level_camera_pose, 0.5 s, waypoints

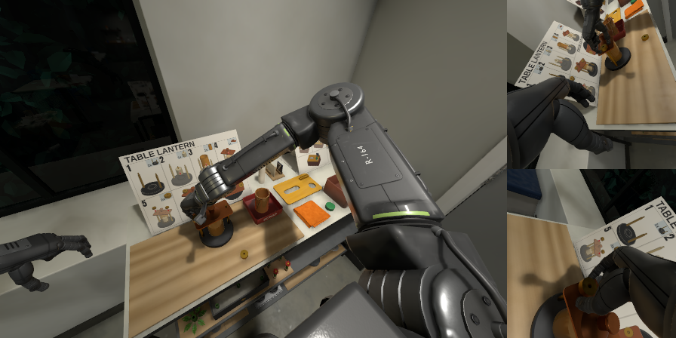R -176 456 307, 2 100 0, -93 2 36, 19, tips 13 17 105, 13 60 105, 6 37 61, -8 33 53, -18 32 49. L -392 385 139, 1 100 0, -49 0 -87, 60, tips 13 -3 105, 20 -76 105, 5 -76 105, -9 -34 55, -18 -33 50. Base. Camera 591, 0 64 77, 100 0 0
R456614327502600500407502536019t500500500i500500500m500500500r500500500l500500500 L402596285501600500451500413060t500500500i500500500m500500500r500500500l500500500 B500500500

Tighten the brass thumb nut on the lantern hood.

R456614327500600500409500459019i500499500m500500501r500500501l500500501 L402596285501600500451500413061m500500499r500500499
